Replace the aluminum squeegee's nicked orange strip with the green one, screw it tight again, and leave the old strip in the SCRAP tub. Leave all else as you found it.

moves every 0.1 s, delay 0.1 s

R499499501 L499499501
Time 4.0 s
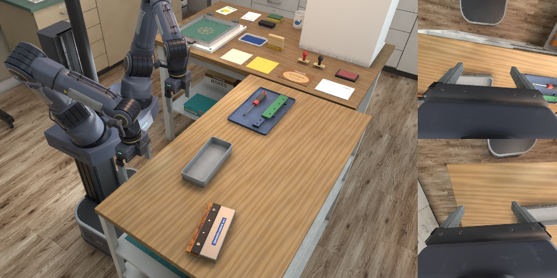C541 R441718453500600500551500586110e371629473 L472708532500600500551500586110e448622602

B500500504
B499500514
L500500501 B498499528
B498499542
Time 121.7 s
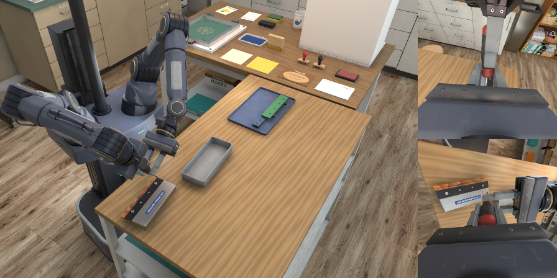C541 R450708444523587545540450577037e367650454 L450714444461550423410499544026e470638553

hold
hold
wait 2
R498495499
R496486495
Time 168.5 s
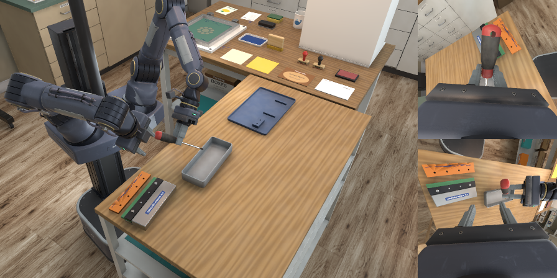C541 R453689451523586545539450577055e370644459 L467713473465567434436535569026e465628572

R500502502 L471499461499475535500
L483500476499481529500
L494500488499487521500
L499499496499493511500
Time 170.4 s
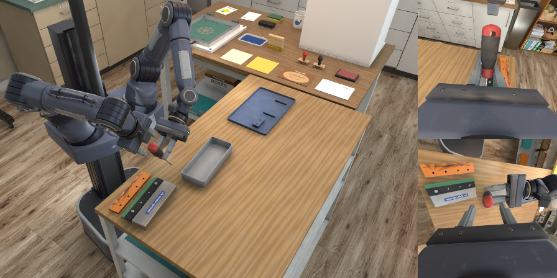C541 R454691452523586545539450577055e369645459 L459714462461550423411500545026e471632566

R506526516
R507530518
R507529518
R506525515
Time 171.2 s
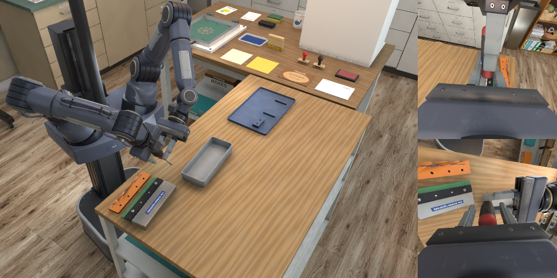C541 R458708462523587544540450577055e370646458 L459714462461550423411500545026e471632565

hold
R499499501500500500460
R500499501500500500460
R500499501500500500460
hold
R499499501
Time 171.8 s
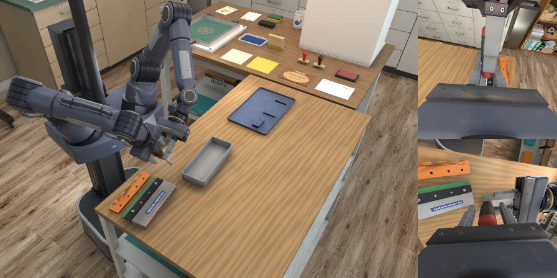C541 R459708462523587544540450577055e370646457 L459714462461550423411500545026e471632565

R499499501500500500460
R499499501500500500469
hold
hold
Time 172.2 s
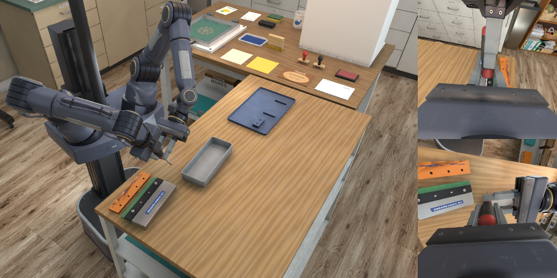C541 R458708462523587544540450577029e370646457 L459714462461550423411500545026e471632565

hold
hold
hold
L500499501500500500529
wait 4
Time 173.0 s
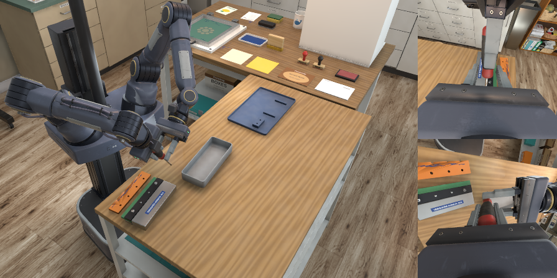C541 R458708462523587544540450577029e370646457 L459714461461550423411500545055e471632565

hold
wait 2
L501497505
L504493511
L507490517
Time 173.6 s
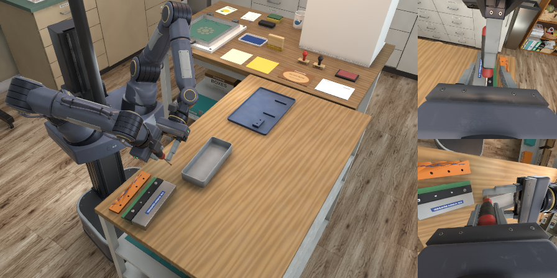C541 R458708462523587544540450577029e370646457 L459713462461550423411500545055e471632566

L510490522501500500500
R501496502497499500500 L511501523502500499500
R502491504491497502500 L511521521503500498500
R502488500484495505500 L508544517503500498540
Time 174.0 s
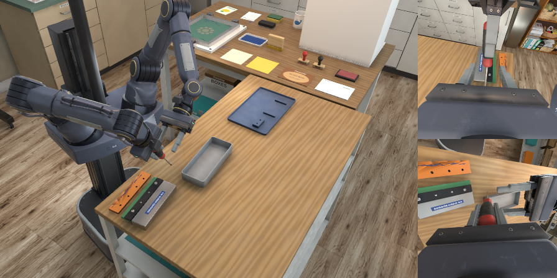C541 R459707462521589540539455580029e371645459 L464714472462552424411500545055e471630573

R500488489478493508500 L505560510503500499540e524523474
R500494484476492510500 L501557502503500499540
R501501489476492510500 L498542497503500498540
R502505498481493509500 L497523496502500498538
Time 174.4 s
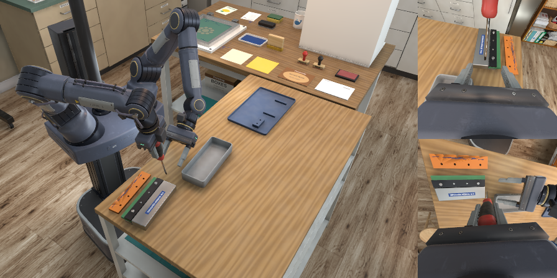C541 R459704458508599515534483592029e376642464 L465734473462556426411500545073e478637565

R502504503488496505500 L498510498
R501502503495498502500
R499500502 L499499500
hold
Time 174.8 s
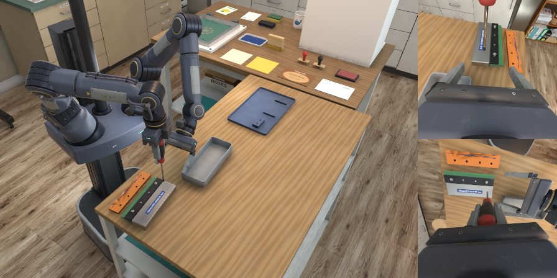C541 R460706458501600500530500596029e382640468 L465738472463557427411500545104e480641561

hold
hold
R499499501500487500500 L498500500
R499500501500472500500 L497503498
R498500501499457500500e500509490 L494508492501500500500
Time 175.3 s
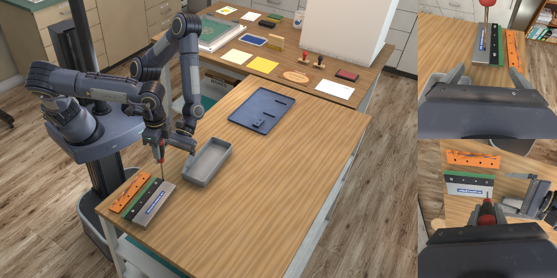C541 R460706458501600500524500597029e382640468 L465738472463557427411500545104e480641561

R498501501499447500500 L491513485
R498501501500442500500 L487516479
R498501501500440500500 L487518477
R498502501500441500500 L489515481
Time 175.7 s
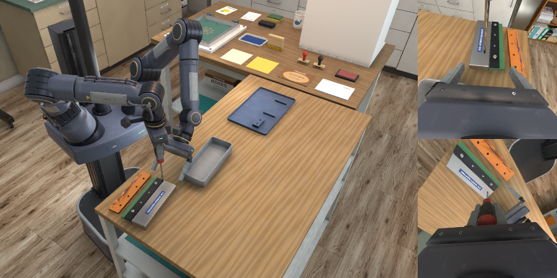C541 R460707458500600500446500584029e381644463 L461744465463558427411500545104e481647552

R498502501499440500500e500512487 L492511486
R498501501499440500500 L496505493
R498501500500441500500 L498502498500500500483
R498501500500441500500
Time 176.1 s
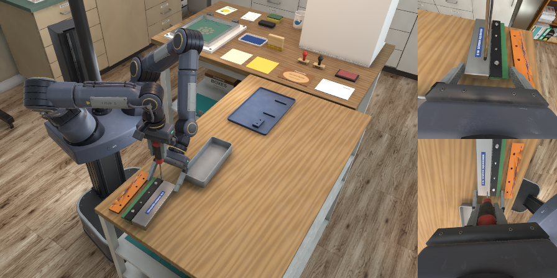C541 R459708458500600500403500524029e381648459 L458748460463558427411500545104e482650548

R499501500500442500500
R500501500500447500500e503514490
R500500500500455500500
R499500501500472500500
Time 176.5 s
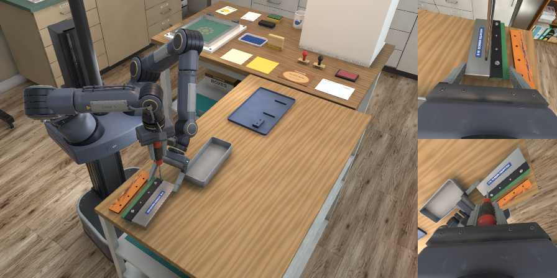C541 R459709458500600500420500440029e381654454 L458749460463558427411500545096e481650548

R499499502500488500500
hold
hold
hold
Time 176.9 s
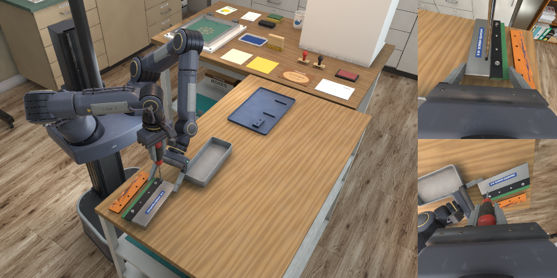C541 R459709458500600500432500427029e381654454 L458749460463558427411500545096e481650548

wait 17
R496498502
R491498504
R486499506500500499500
R484500508
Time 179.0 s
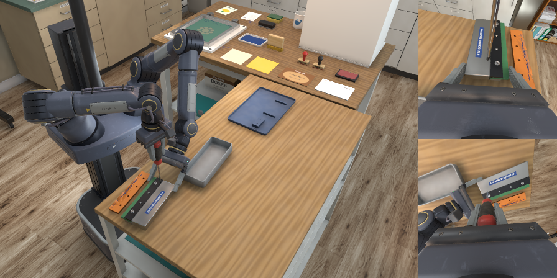C541 R457708459500600500432500427029e378653454 L458749460463558427411500545096e481650548

R488502506
R494505503
R499507501500505500500
R500507501499513500500
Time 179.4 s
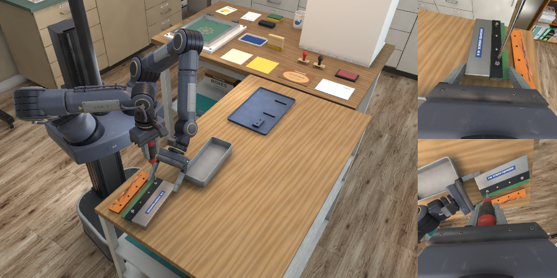C541 R453710460500600500432500427029e374652454 L458749460463558427411500545096e482650548

R500504501499531499500e501497503
R500504500500549499500
R500503500500560499500
R500503500499561500500
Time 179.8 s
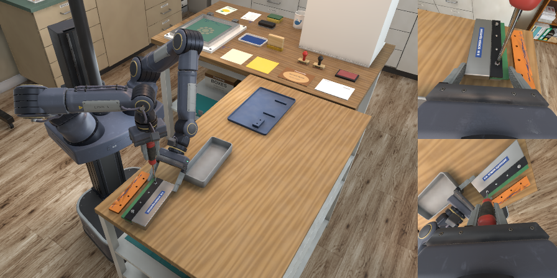C541 R453711460500600500405500470029e374648457 L458749460463558427411500545096e481650548

R500503500499561500500
R500503500500562500500e502491509
R500503500499561499500
R500503500499563499500
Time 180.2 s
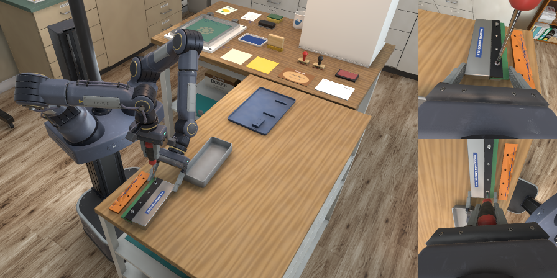C541 R453711460499600500415500553029e375643462 L458749460463558427411500545096e481650548

R500503500499562500500
R500503500499561500500e503493509
R500503500499562500500
R500503500499563499500
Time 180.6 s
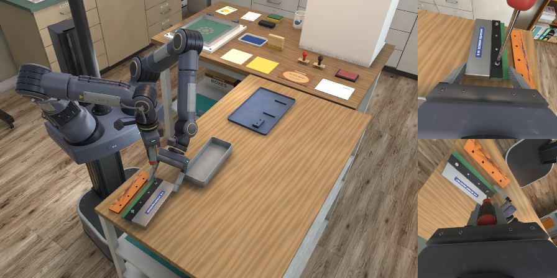C541 R453711461499600500486500599029e376640466 L458749460463558427411500545096e481650548

R500503500499562499500
R500503500499562500500
R500503500499561500500
R500503500499562500500e502494508
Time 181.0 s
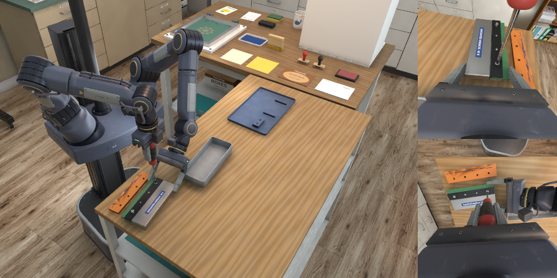C541 R453711460499600501559500581029e377637470 L458749460463558427411500545096e481650548

R499503500499562499500
R499503500499562499500
R500503500499562500500
R500503500499562500500
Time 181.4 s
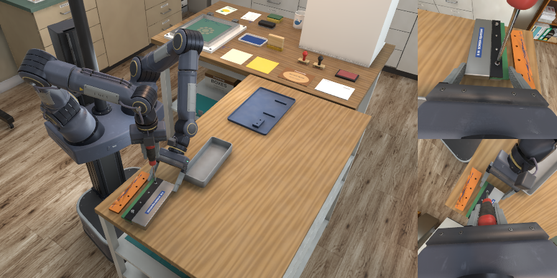C541 R453711460500600501600500506029e378634474 L458749460463558427411500545096e482650548

R500503500499561500500
R500503500499559500500e503496508
R500503500499552500500
R499503500499540499500
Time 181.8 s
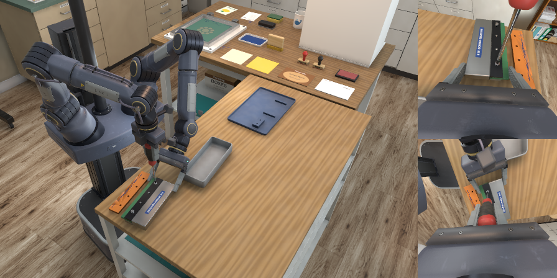C541 R453711460500600501569501428029e380632479 L458749460463558427411500545096e482650547

R499503501499524499500
hold
hold
R500503500
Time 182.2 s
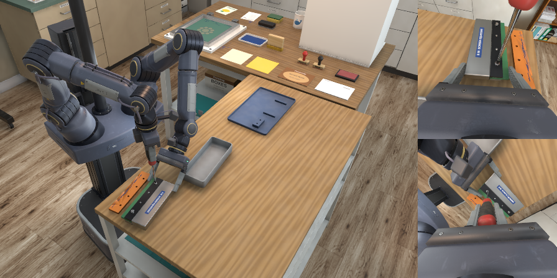C541 R453711461500600501537501407029e380630481 L458749460463558427411500545096e482650547

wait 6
R500499500
R500496500500498499500
R500494501499486499500
R500493501499471499500
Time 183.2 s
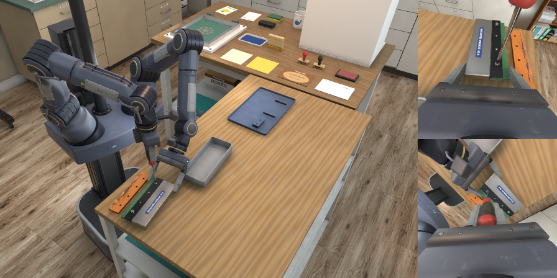C541 R453710460501600501540501408029e380631480 L458749460463558427411500545096e482650548

R499496501499455500500
R499498501500445500500
R499499501500440501500
R499499501500439500500e499509486
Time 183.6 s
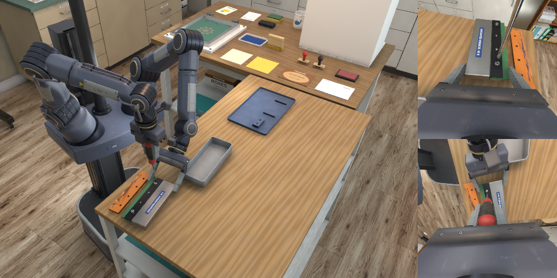C541 R453709460500600501588500453029e378631478 L458749460463558427411500545096e482650548

R500499501500439500500
R499500501500438500500
R499499501500439500500
R499499501500439500500
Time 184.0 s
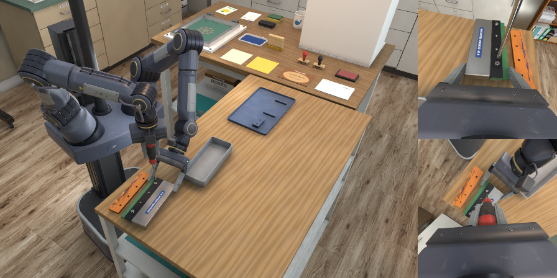C541 R453709460500600501593500537029e377634474 L458749460463558427411499545096e481650548

R499499501500438500500
R500500501500438500500e499510486
R500500501500438500500
R499499501500439500500
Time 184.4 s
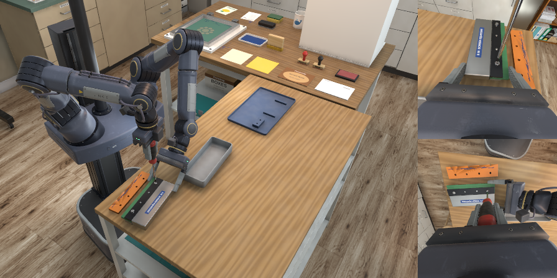C541 R453709460499600500532500595029e376637469 L458749460463558427411500545096e481650548

R499499501499438500500
R499499501499439500500
R500499501500438500500e498512486
R500499501500439500500
